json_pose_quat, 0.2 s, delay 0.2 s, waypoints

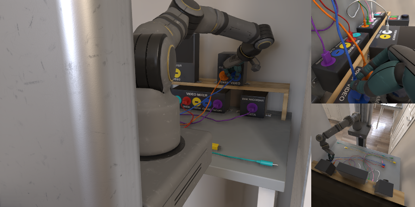R 675 -33 171, 64 0 -77, -1 100 -1, 0, tips 15 31 105, 13 49 106, 5 37 56. Base. Camera -354 -246 363, 84 46 -28, 47 -88 -3
{"arm": {"position": [0.675, -0.033, 0.171], "rotation": [0.340, -0.006, 0.941, -0.004], "gripper": 0.000, "thumb": [0.015, 0.031, 0.105], "index": [0.013, 0.049, 0.106], "middle": [0.005, 0.037, 0.056]}, "base": [0.000, 0.000, 0.000]}

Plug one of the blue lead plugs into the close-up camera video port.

{"arm": {"position": [0.680, -0.035, 0.171], "rotation": [0.342, -0.005, 0.940, -0.004], "thumb": [0.014, 0.039, 0.102], "index": [0.014, 0.041, 0.103], "middle": [0.005, 0.037, 0.055]}}
